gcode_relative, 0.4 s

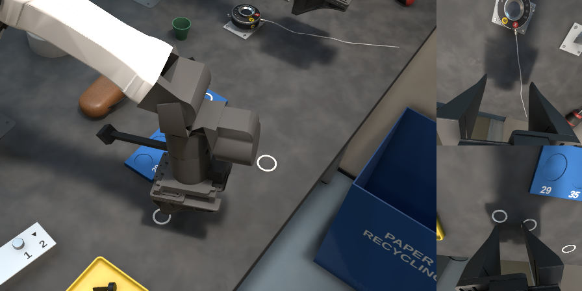R 417 -195 36, 12 4 -99, -30 95 0, 41. L 399 296 109, -5 -1 -100, -4 100 0, 75. Camera 665 -558 747, -27 55 -79, 85 52 8

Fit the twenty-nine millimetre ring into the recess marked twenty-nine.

T1 G91 G1 X2.5 Y-12.1 Z-6.9 A0.0 B-0.2 C-1.3 S41.3
